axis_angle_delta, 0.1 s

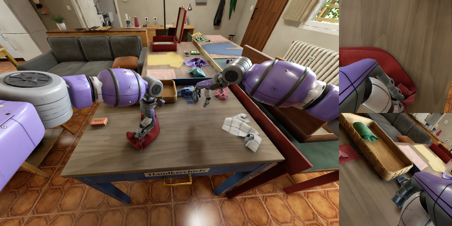R 611 -200 908, 0 0 -100, 91 42 0, 52, tips 15 13 124, 21 80 125, 4 81 125, -13 81 121. L 470 103 847, -60 62 -50, -35 36 87, 0, tips 15 -36 125, 23 -49 125, 4 -49 126, -12 -47 121. Base. Head -5 45. Camera 181 -7 1267, 70 -6 -71, -9 -100 0

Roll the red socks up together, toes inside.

right position: 0.0 0.0 0.0; gripper: 5.3; thumb: 0.0 0.0 0.0; index: 0.0 0.0 0.0; ring: 0.0 0.0 0.1
left position: 0.6 -0.5 -0.5; rotation: -0.11 -0.99 0.04 0.1; thumb: 0.2 -2.1 -0.8; index: -0.3 1.1 -0.5; middle: 0.1 0.6 -0.3
base: 0.0 0.0 0.0
head: 0.0 0.2
